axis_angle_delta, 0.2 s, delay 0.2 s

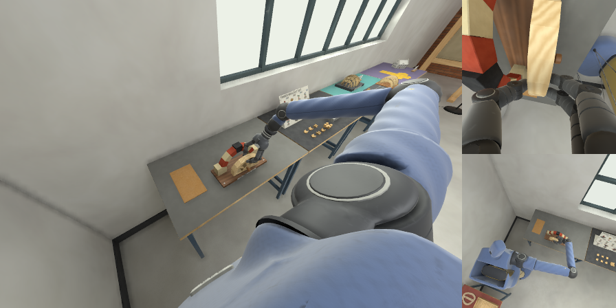R 564 -579 152, 20 52 -83, -98 11 -17, 30, tips 0 -29 176, 15 25 178, -15 23 178. Base. Head -40 45. Camera 117 -64 875, 54 -45 -72, -64 -76 0

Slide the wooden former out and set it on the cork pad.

position: 0.0 3.9 7.3; rotation: 0.05 0.01 -1.00 12.0; gripper: 1.6; thumb: 0.0 2.0 -0.7; index: 0.0 -1.6 -0.5; middle: 0.0 -1.7 -0.6
base: 0.0 0.0 0.0
